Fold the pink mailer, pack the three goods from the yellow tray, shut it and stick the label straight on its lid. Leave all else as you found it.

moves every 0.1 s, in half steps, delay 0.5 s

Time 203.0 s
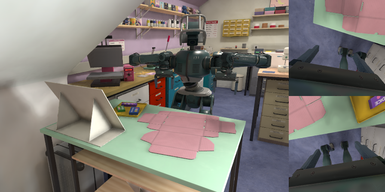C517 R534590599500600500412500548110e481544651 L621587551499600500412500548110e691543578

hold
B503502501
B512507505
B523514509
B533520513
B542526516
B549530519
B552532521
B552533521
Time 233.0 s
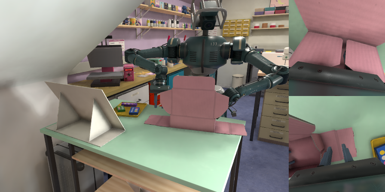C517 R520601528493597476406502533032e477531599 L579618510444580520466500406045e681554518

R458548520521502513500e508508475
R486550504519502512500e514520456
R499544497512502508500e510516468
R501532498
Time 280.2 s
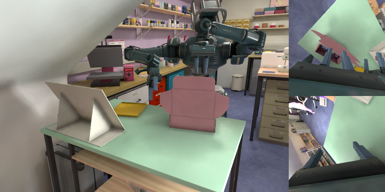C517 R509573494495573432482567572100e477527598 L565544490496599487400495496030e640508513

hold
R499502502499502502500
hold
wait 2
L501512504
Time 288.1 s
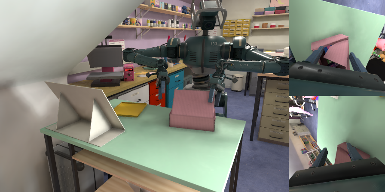C517 R520582529491572431488568573062e473531616 L591590510476591467438459433083e679542513

R410510559499516496500 L506498513526494483500
R411512562499516497500 L505496510526494483503
R413512563499516497500e532490571 L505492510526492483500
R412510564497516497500e536492564 L504490508524494483500
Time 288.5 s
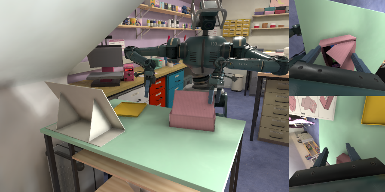C517 R499584540485571431498569572053e473528640 L592589513487598485438480424098e675541512

R412510564497516497500 L501494503516496488500
R412512564499516496500 L502500501
R414510565499516496500
R414510565499516497500
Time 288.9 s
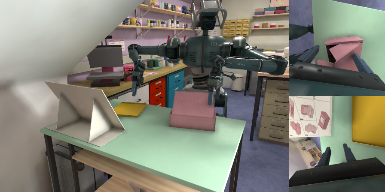C517 R479586553479571433508570571040e480525659 L593588516498600504441502419108e670541511

R412512564499516497500e515488517
R412510564497516497500
R412510564497516497500
R415510561499516497500
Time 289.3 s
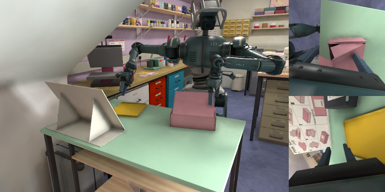C517 R462588566474571434518570569040e487523671 L593586517504599513444513418108e666540510

R431508552499516496500
R451506537499514496500
R475504519499510497500
hold
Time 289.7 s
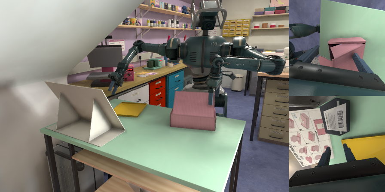C517 R440590582467570437529571564040e490519675 L594587517504599513444513419108e667540510

R499500502
hold
hold
R497516497 L499508508505494497500
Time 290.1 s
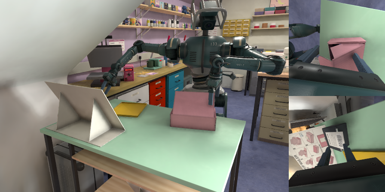C517 R427592592462571440538571560040e490519676 L594587517504599513444513418108e667540510

R492534493 L497514516510484495500
R486542485500498500500 L493512515509474492500e492502499
R483542480 L488508511502468492500
R486532479 L485504508499464491500
R490520484502498501495 L484504505498464493497
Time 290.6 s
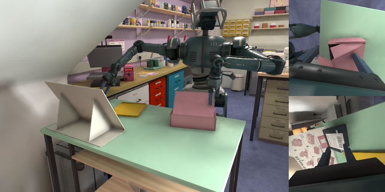C517 R426592592462570440538571559040e490519676 L594587517504599513444513418108e667540510

R493506489 L489504501499474496500
R495492494500500500485 L494504500499488497489e493512502
R499486497 L495508496491496501500e490570518
R502486501500500500483 L496512492481498507482e490604530
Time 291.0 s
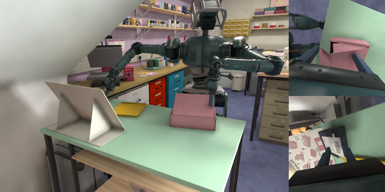C517 R424600589462571440538571559040e486522671 L592588519505598518459518411108e665541510

R501490503500500500500 L498516487472498508500e501584530
R501492503500500500487 L497518484470498509483e503552522
R500494500 L496516486474498509500e507534517
R500498500 L497514489479500508500e506524513
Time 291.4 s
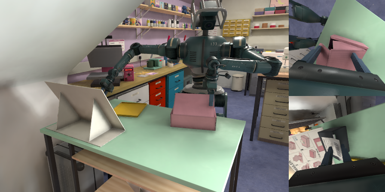C517 R422601587463571440537571560022e484524668 L590588520505599516477517404094e662542510

L499516496479500506500e507532517
R502498501 L502520501479500506504e507540523
R499482497 L503522505479500506500e509540526
R496464492e507500511 L502522507481500507504e509536524
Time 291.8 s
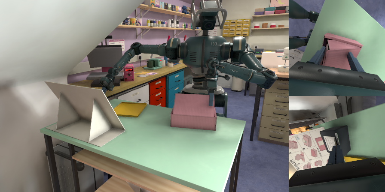C517 R422599587463571440537571560001e485523669 L589591518500600499477499403070e661559516

R496432492 L502520507486500506500e508528519
R499404491 L502516507491500503500e508522515
R516400488 L502514507504500499500
R538412479 L501512509521500494513
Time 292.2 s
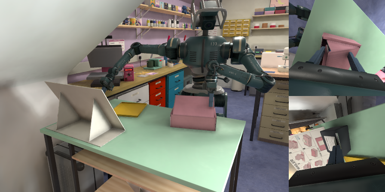C517 R422599587463571440537571560000e485523669 L589594517495598483478482404073e663566520

R561444461500498500500 L503512511530498493500
R580478441500496500500 L504512514530498491506
R589498432498496499500e491498489 L505514512528500490500
R591504432498494499500e486510485 L502514507526500491500
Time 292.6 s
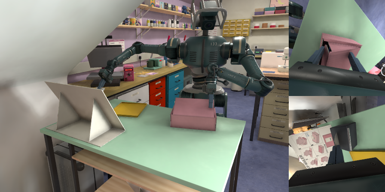C517 R422582585462571440537571560000e488521673 L589598519492595472479470407078e664572524

R590504434500494500500e480514477 L501516503516500495500
R590504434500494500500 L501518503
R591506432 L502516501
R588504434501496498500 L502506501
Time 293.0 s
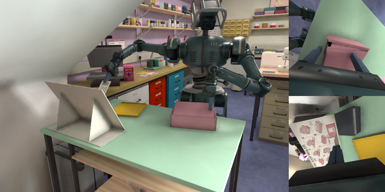C517 R436572575463571440536571561000e490518675 L590600521497599490478490403092e662573525

R589504432501494498500 L502486501504500501500
R591506432500494500500 L499462497506502506460e505478483
R590504434500494500500 L483444482506504514460e506456468
R590504436500494500500 L465442466506504521460e500452468
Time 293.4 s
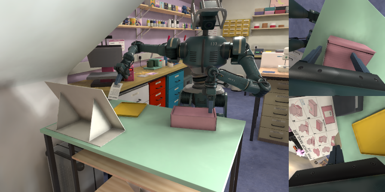C517 R456573561466571438533571562000e486520669 L590602522500600499478499403092e661574525

R588504434500494500500 L447460449507504523460e488468479
R590504434500494500500 L437480440507506523460
R591504437500494500500 L446492447505506525460
R596506442500494500500e498520386 L460496460505504525460
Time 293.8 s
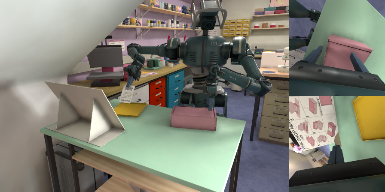C517 R476574546468571437531571563000e478524656 L590597521496600501477500403085e662572524

R600504456500494500500 L479498479503502516460
R605504468500494500500 L494500494501502504464
R607506480500494500500
R611504487500494500500 L500500500500500500500
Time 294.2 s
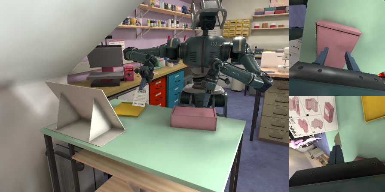C517 R494575534471571436529571565000e472530634 L580590512482598506473501404054e659565519

R612506492500494500500
R610506491
R610506491500496500500
R608504490500494500500e570504405
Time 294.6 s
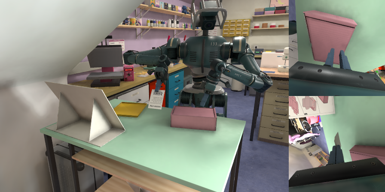C517 R519576523474571434526571566000e474535610 L574589506471595509471500404013e658565519

R590504493500494500500e558478422
R564502495500494500500e542470446
R535502496e524482472
hold
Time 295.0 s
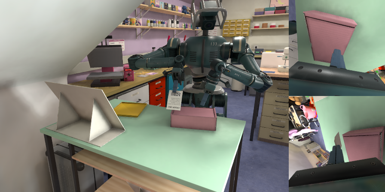C517 R540577521476571433524571566000e484541587 L574589506471595509471500404000e658565519

hold
hold
hold
R496514499500496500500
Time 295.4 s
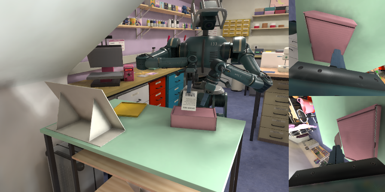C517 R561577520479570432521571567000e497539570 L574589506471595509471500404000e658565519

R494530500500494500500
R498540514501494498500
R506544527 L497500501
R509544530 L484506505
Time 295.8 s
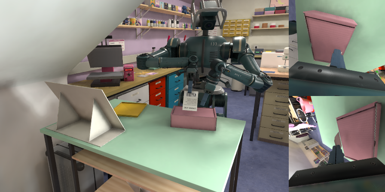C517 R561578520479571432521571567000e498538569 L574589506471595509471500404000e658565519

R508544528 L463512509500498500500
R505544523e507512498 L448518513
R504542514e509498492 L441524515
R502534507e506500495 L448542513
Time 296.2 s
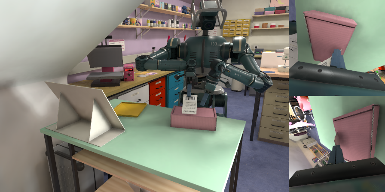C517 R561584522482571432519571568000e497541571 L574589506471595509471500404000e658565519

R499526504e504508501 L463554509499498502500
R499516502e502506501 L481546507
L491528503500498500500
L497514501
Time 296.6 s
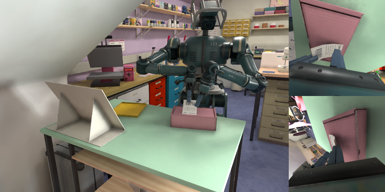C517 R562594527482571432519571568000e498546572 L566592508471595509472500404000e652566519

R500500500500500500514 L497514501
hold
hold
hold
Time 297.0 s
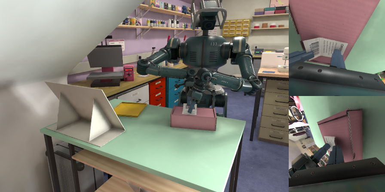C517 R562599528482571432519571568000e498546571 L559601510470595509473500404000e646569522

R501500503
R503502511
R506504521e507494492
R507500530e511482485
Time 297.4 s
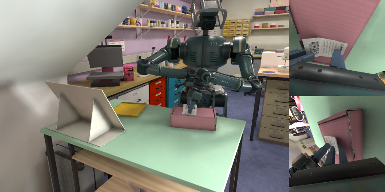C517 R562599528482570431519571568014e498546571 L559601510470595508473500404000e646569522

R504494535502500501526e509476484 L499510504
R483492528507500498500e486472506 L501496511
R459488518514502496500 L503484522
R436480515523502495500 L508484534
